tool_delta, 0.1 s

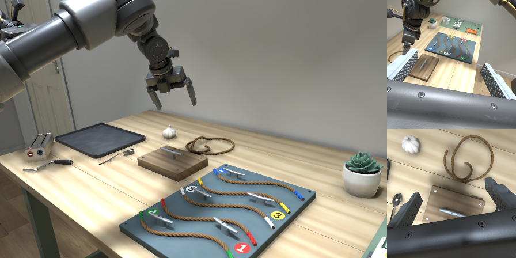R -74 245 985, 21 90 39, 96 -11 -25, 110. L -416 37 915, 83 33 -45, -51 11 -85, 110. Camera 412, -2 32 95, 100 7 0

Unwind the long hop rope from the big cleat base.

done
